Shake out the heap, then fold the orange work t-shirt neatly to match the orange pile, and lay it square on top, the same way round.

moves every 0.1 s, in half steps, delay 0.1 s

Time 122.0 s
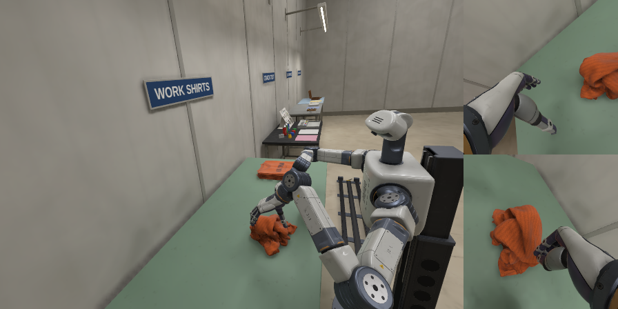C519 R549659492500600500401500489000t514546622i523551626m503549625r488550622l472552609e612624568 L520633420500600500591500459096t515512623i521394624m504394625r487393622l472396602e563630344

hold
R500504498500502500500t500497500i500501500m499503501r500501500l500501500
R504510498t500487502i501510502m499512503r499509501l498510502
R508520497500502500500t500470503i501527503m498528504r499527501l497523503
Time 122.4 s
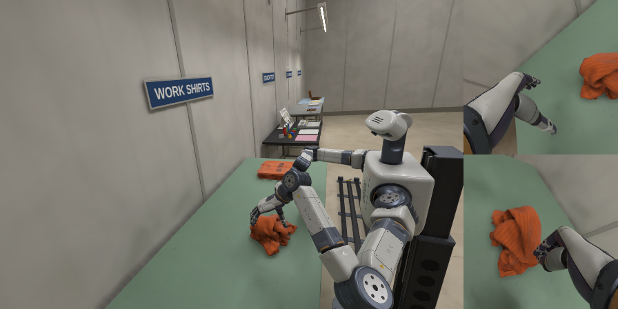C519 R549660491500600500400500490000t513542622i523553626m502553626r487553622l471555610e612625568 L520633420500600500591500459096t515512623i521394624m504394625r487393622l472396602e563630344

R510524497500502500500t500463501i501532501m498535501r500531500l499530501
R510528495500504500500t500472500i500526499m500526499r501522499l502522499
R510528495t501485499i498515497m502514497r501511499l502513497
R510526495500502500500t501495500m503504498r500507499l502507498
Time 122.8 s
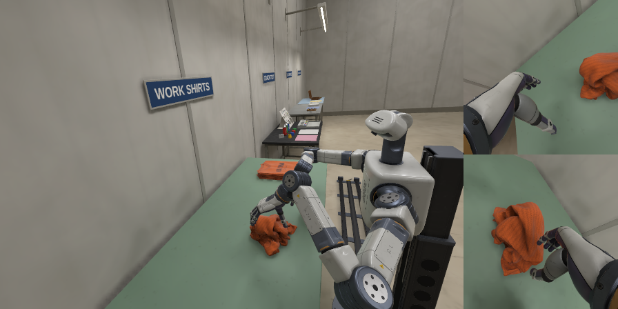C519 R551666491500600500400500492067t514506624i523587626m502588626r487584622l472585611e612628567 L520633420500600500591500459096t515512623i521394624m504394625r487393622l472396602e563630344

R510526495500502500500
R512528495500504500500
R510528495500504500500t501501500i499500500r500501500
R510526495i499499500m501499500
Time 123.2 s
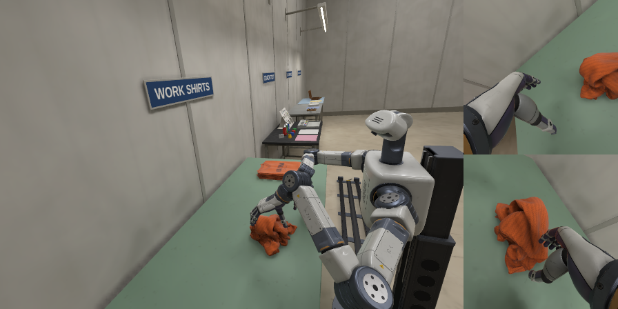C519 R553671490500600500400500495068t515505624i522588626m503588626r487588622l472589609e613631567 L520633420500600500591500459096t515512623i521394624m504394625r487393622l472396602e563630344

R510526495500502500500
R512526495500504500500
R510526495500504500500t500501501
R510528495500504500500
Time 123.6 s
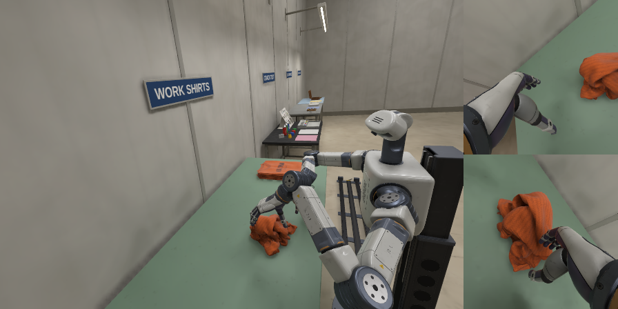C519 R556676489500600500400500497067t515506624i521588626m504587626r487588622l472589609e613634567 L520633420500600500591500459096t515512623i521394624m504394625r487393622l472396602e563630344

R510528495
R508526497500502500500
R504524498
R500524500
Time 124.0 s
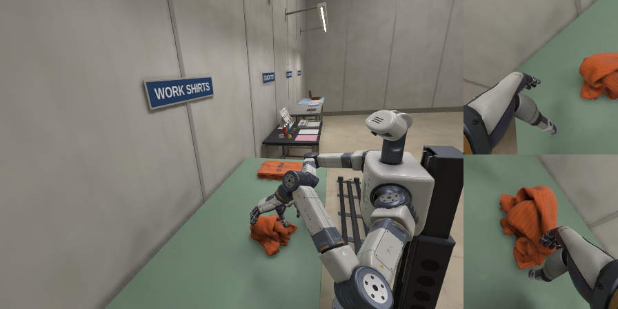C519 R557682488500600500400500498066t515507625i521588626m504587626r487588622l472589609e613637566 L520633421500600500591500459096t515512623i521394624m504394625r487393622l472396602e563630344

R498524500
R498524500
R500524500
R500524500
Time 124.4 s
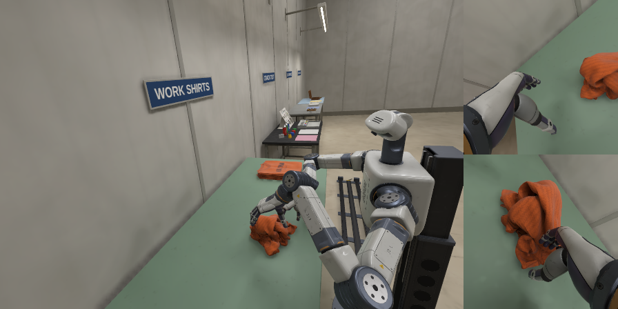C519 R557686488500600500400500498066t515507625i521588626m504587626r487588622l472589609e614639566 L520633420500600500591500459096t515512623i521394624m504394625r487393622l472396602e563630344

R498524500
R498524500
R500524500
R500522500
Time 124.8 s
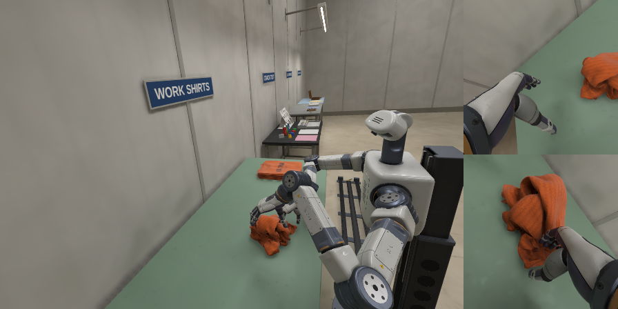C519 R556691488500600500400500498066t515507625i521588626m504587626r487588622l472589609e614642566 L520633420500600500591500459096t515512623i521394624m504394625r487393622l472396602e563630344

R500520500e504518496
R500518500
R500518500m499501500
R500518502m499501500
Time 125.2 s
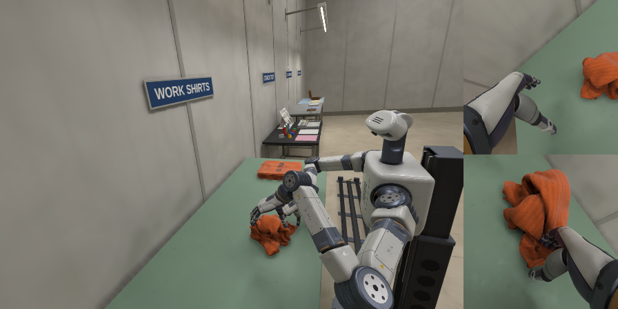C519 R556693488498600500400498498065t515507625i521587625m504586625r487588622l472589609e615644565 L520633420500600500591500459096t515512623i521394624m504394625r487393622l472396602e563630344

R500520502m499502500
hold
Rm500502500
hold
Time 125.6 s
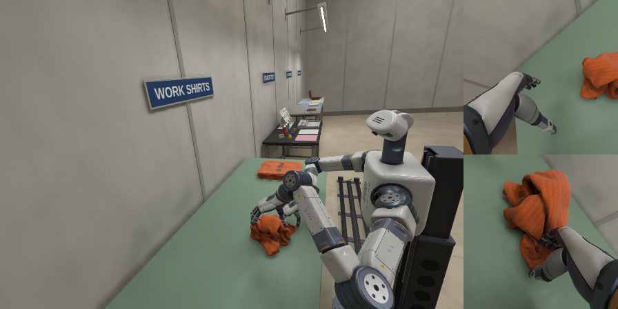C519 R556694488497600500400497498066t515507625i521587625m504586625r487588622l472589609e615645566 L520633420500600500591500459096t515512623i521394624m504394625r487393622l472396602e563630344

Rm500503500
hold
Rt500503499i500494500m500496500r500495500l500497500
Rm500495500
Rt500504499r500495500l500497500
Rt500505500i500494500m500495500r500495500l500496500
Rt500505501r500495500l500496500
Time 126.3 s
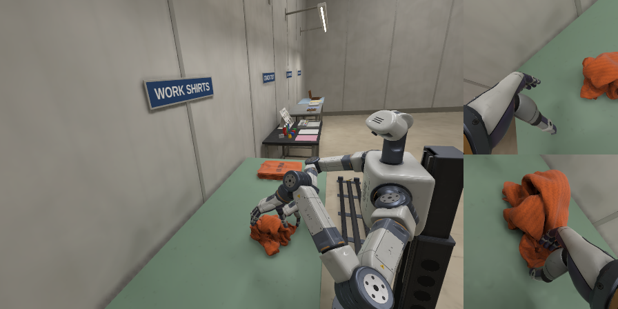C519 R556694488497600500400497498059t515510624i521585625m504583625r487583622l472586609e615645566 L520633420500600500591500459096t515512623i521394624m504394625r487393622l472396602e563630344

Rt500505501i500494501m500495501r500495500l500496500
Rt500504500m500495500r500495500l500496500
Rt500504500m500495500r500495500l500496500
Rt500504500m500495500r500495500l500496500
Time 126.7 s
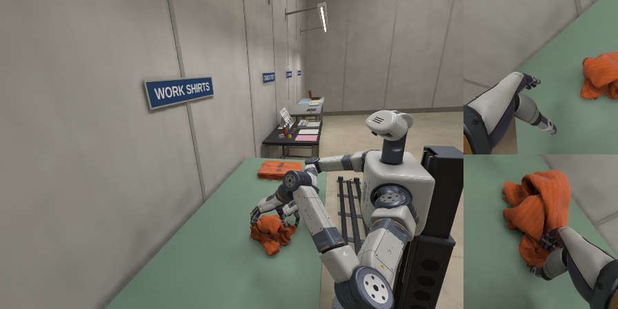C519 R556694488497600500400497498050t515516625i521584625m504577625r487576622l472580610e615645566 L520633420500600500591500459096t515512623i521394624m504394625r487393622l472396602e563630344

Rt500504500i501500500m500495500r500495500l500496500
Rt500504500m500495500r500495500l500496500
Rt500504500m500495500r500495500l500496500
Rt500504500i500499500m500495500r500495500l500496500
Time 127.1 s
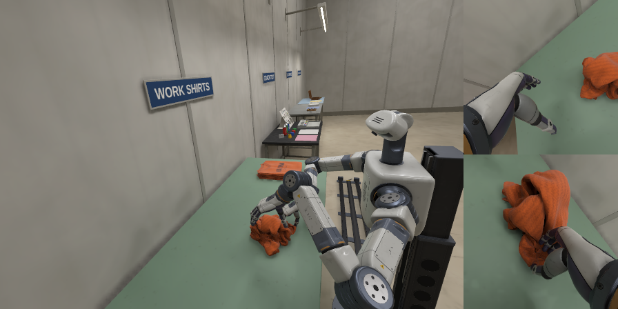C519 R556694488497600500400497498043t515521625i521585625m504572625r487570622l472575609e615645566 L520633420500600500591500459096t515512623i521394624m504394625r487393622l472396602e563630344

Rt500504500m500495500r500495500l500495500
Rt500505500m500495500r500495500l500495500
Rm500495500r500495500l500495500
Rt499505500m500495500r500495500l500495500
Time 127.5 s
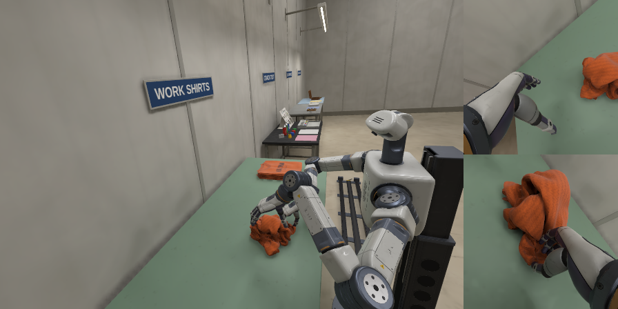C519 R556694488497600500400497498034t516526625i521586625m504565625r487563622l472568610e615645566 L520633420500600500591500459096t515512623i521394624m504394625r487393622l472396602e563630344

Rt499505500m500495500r500495500l500494500
Rt500505500m500495500r500495500l500494500
Rt500505500m500494500r500494500l500494500
Rt500505500m500494500r500494500l500494500
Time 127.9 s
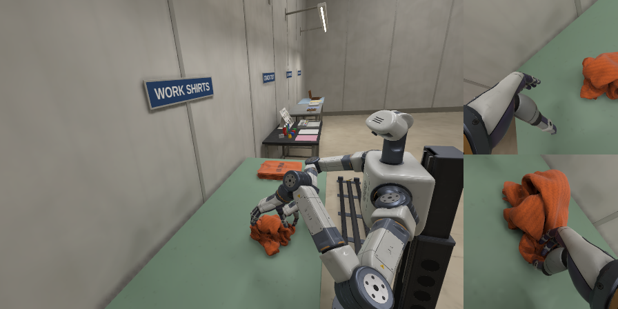C519 R556694488497600500400497498027t515531625i521586625m504560626r487558622l472562610e616645566 L520633420500600500591500459096t515512623i521394624m504394625r487393622l472396602e563630344

Rt500505500m500494500r500494500l501494500
Rt500505500m500494500r500494500l501494500
Rt500505500m500494500r500494500l500494500
Rt500506500m500494500l500494500
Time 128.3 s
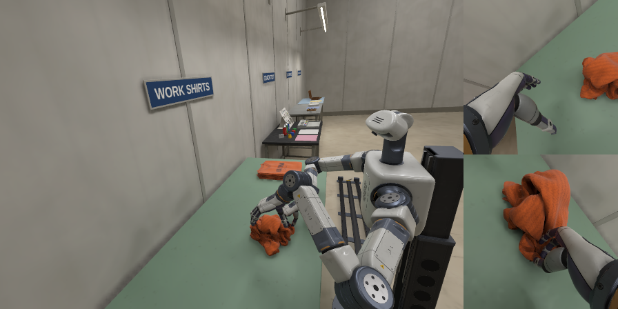C519 R556694488497600500400497498017t515537625i521586625m504552626r487549622l472553610e616645566 L520633420500600500591500459096t515512623i521394624m504394625r487393622l472396602e563630344

Rt500506499m500494499
Rt500508499
hold
hold
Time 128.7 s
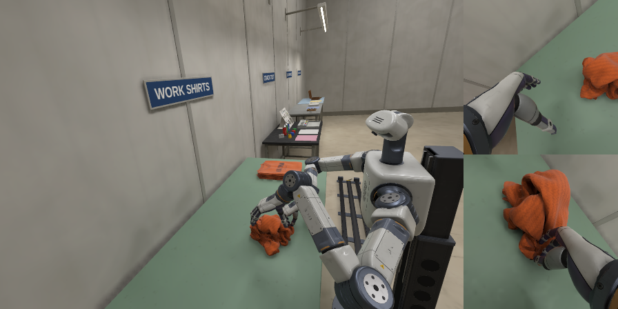C519 R556694488497600500400497498013t515540625i521586625m503550627r487547622l472549610e615645566 L520633420500600500591500459096t515512623i521394624m504394625r487393622l472396602e563630344

Rt501513495i500492501m501493497r500512500l500511500
Rt502525489i500485500m502490495l500512500
Rt503533482i500480498m502487493
Rt502527485
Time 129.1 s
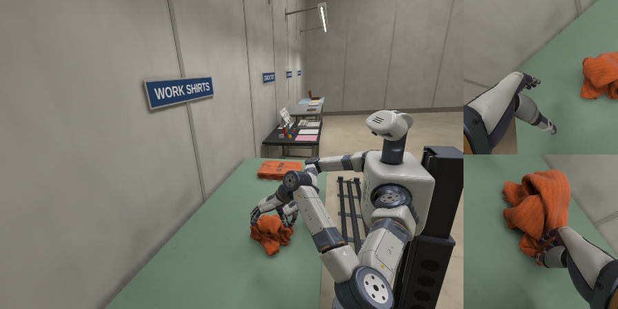C519 R556694488497600500400497498000t518559618i521578625m505544625r487558622l472560610e615645566 L520633420500600500591500459096t515512623i521394624m504394625r487393622l472396602e563630344

Rt501513492i500486498
Rt500503499m500498499r501500500l500499500
Rr501500500
Rt497479511i500503501m499508504r500495500l500494500
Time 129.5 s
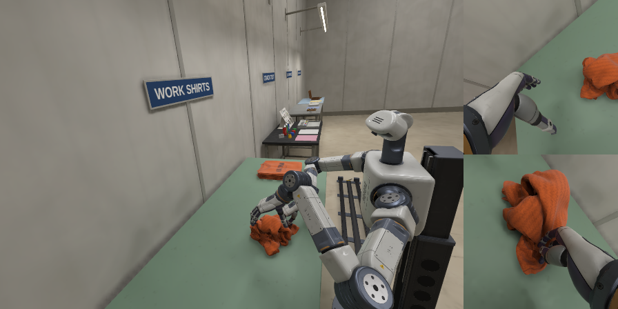C519 R556694488498600500400498498000t518568614i521574624m505538621r488558622l472560610e615645566 L520633420500600500591500459096t515512623i521394624m504394625r487393622l472396602e563630344

Rt497484508i500496501m499505503r499498500l500497500
Rt497479509i500502501m499507503r500496500l500495499
Rt498494502i500498501m500502501r500501500l500501499
Rt500508496i500492499m500498499
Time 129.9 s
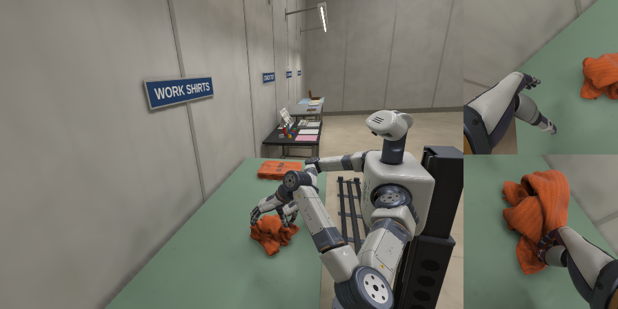C519 R556694488498600500400498498000t517553621i521574625m504544624r488554622l472555609e615645566 L520633420500600500591500459096t515512623i521394624m504394625r487393622l472396602e563630344

Rt502521487i500485497m501494496
Rt502520488i500485497
Rt501513492
Rt501509495
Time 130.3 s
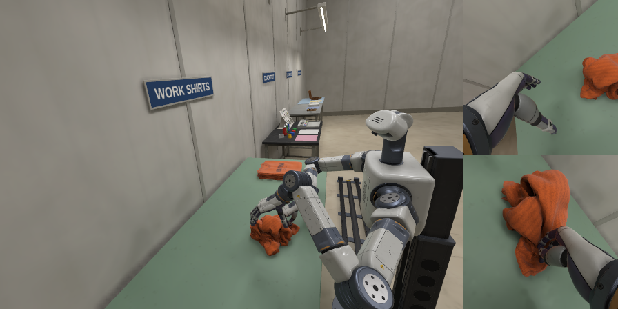C519 R556694488498600500400498498000t517564616i521570624m505540621r488555621l472558609e615645566 L520633420500600500591500459096t515512623i521394624m504394625r487393622l472396602e563630344

Rt501508495m500498500
hold
Rt498482508i500504501m499507504r500496500l500496500
Rt499486506i500499501m500506503r500499500l500499500
Rt500499500i500493499m500502501r500501500
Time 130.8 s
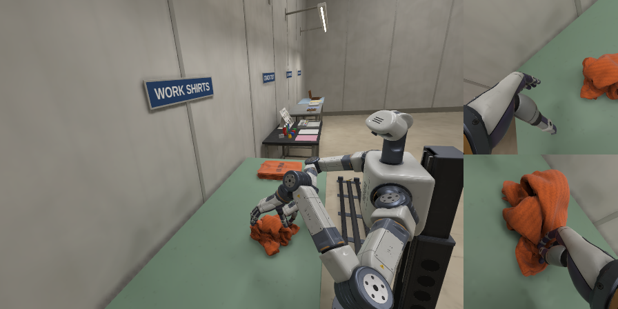C519 R556694488498600500400498498000t517559619i521571624m504542623r488553622l472556609e615645566 L520633420500600500591500459096t515512623i521394624m504394625r487393622l472396602e563630344

Rt502517489i500486497m501495497
Rt502519489i500486497m501494497
Rt501514491
Rt501512493
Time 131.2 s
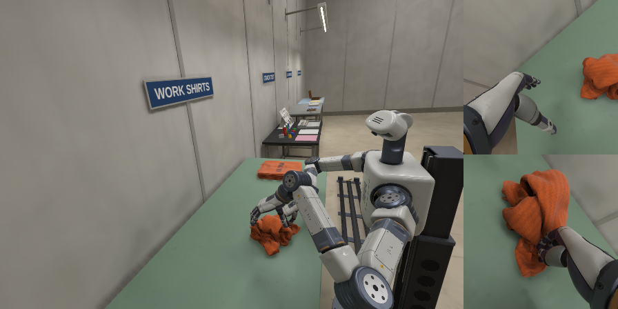C519 R556694488498600500400498498000t519561617i521568624m506542623r488554621l472557609e615645566 L520633420500600500591500459096t515512623i521394624m504394625r487393622l472396602e563630344

hold
hold
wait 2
R504508502
R504500502
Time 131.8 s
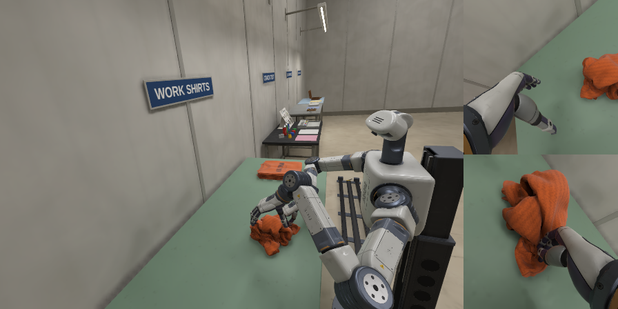C519 R556694488498600500400498498000t520561617i521569624m506542623r488555621l472557609e615645566 L520633420500600500591500459096t515512623i521394624m504394625r487393622l472396602e563630344

R502490502
R500478500
R498470500t499512492
R498466500
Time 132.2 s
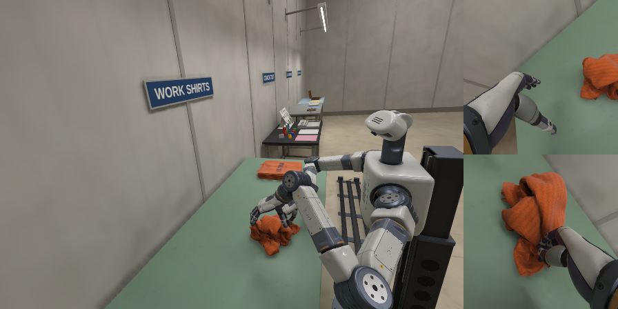C519 R556689488500600500400500498000t520561618i521568624m506542623r488555621l472557609e614642566 L520633420500600500591500459096t515512623i521394624m504394625r487393622l472396602e563630344

R498466500
R496464500
R494460501
R490452503
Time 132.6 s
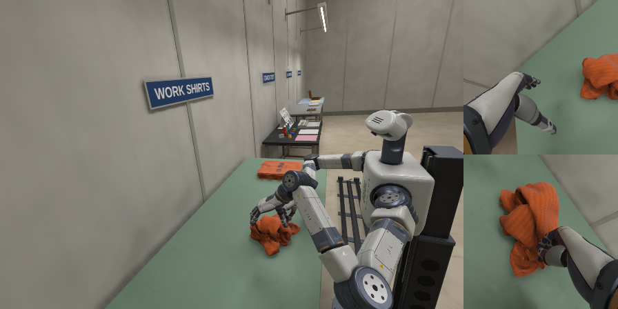C519 R555682488500600500400500498000t520561618i521568624m506542623r488555621l472557609e613638566 L520633421500600500591500459096t515512623i521394624m504394625r487393622l472396602e563630344

R488448503
R484446503m499500498
R484446501t498505497i499494499m498503499
R486446501t497497500i499498500m498505500
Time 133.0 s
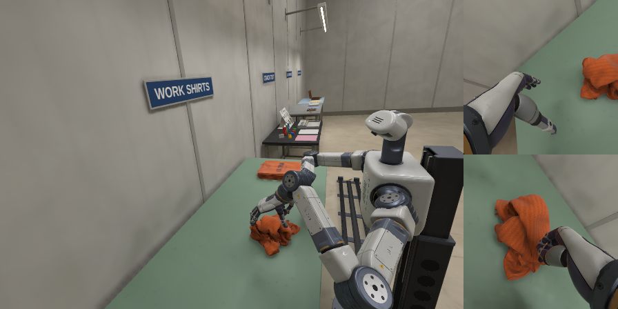C519 R552672489500600500400500498000t518561617i521568624m505543622r488555621l472557609e611632566 L520633421500600500591500459096t515512623i521394624m504394625r487393622l472396602e563630344

R486446501t497488504i500503501m498506502
R486446501t498486505i500505501m499506503
R486446501i500504501
R486448503t499504498i500496499m500499499
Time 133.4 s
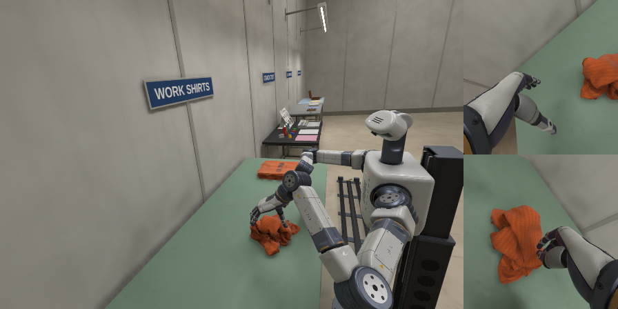C519 R550660489500600500400500498000t517550621i521572626m504548624r488555621l472557609e609625565 L520633420500600500591500459096t515512623i521394624m504394625r487393622l472396602e563630344

R490458503t501518491i500488497m501495497
R492468501t502523487i500486496m501494496
R496484500t501517490
R498494500t500505497i499495499m500499500
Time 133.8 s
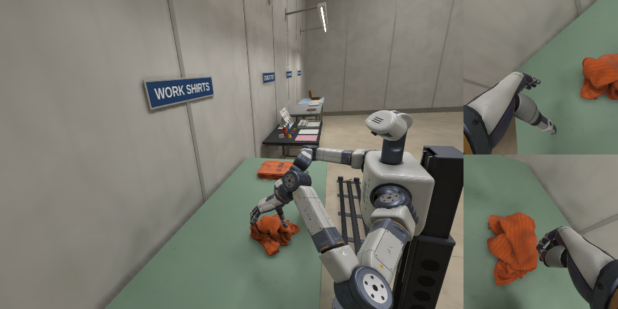C519 R548654489500600500400500498000t516561616i522566624m504545621r488555621l472557609e608621564 L520633420500600500591500459096t515512623i521394624m504394625r487393622l472396602e563630344

Rt499496502i499500500m500502501
Rt498488505i500504501m500504502
Rt498486505i500506501m500504502
R502504500500498500500t498484506i500506501m500507503r500503501l500503501
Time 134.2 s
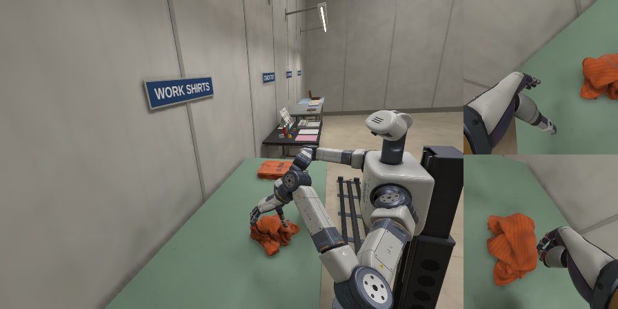C519 R548654490500600500400500498000t517552620i521571625m504547622r488555621l472557609e608621564 L520633420500600500591500459096t515512623i521394624m504394625r487393622l472396602e563630344

R506512497500492500500t497472506i500510501m500516504r500511502l498514503
R512522497500484500500t498463505i500515501m499534504r500529501l499526502
R518530494500476500500t499463502i500515500m500533501r500531499l499527499
R522536494500470500500t500474499l502519497
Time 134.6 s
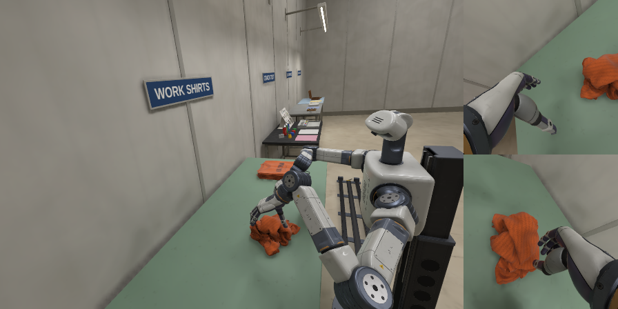C519 R550657489500600500401500488049t514517626i521586626m504577627r487581623l470581611e610624566 L520633420500600500591500459096t515512623i521394624m504394625r487393622l472396602e563630344

R522538494500468500500m500513498l502510497
R522538494500470500500
R522538494500470500500t501499500m500504500
R522538494500470500500t501500500
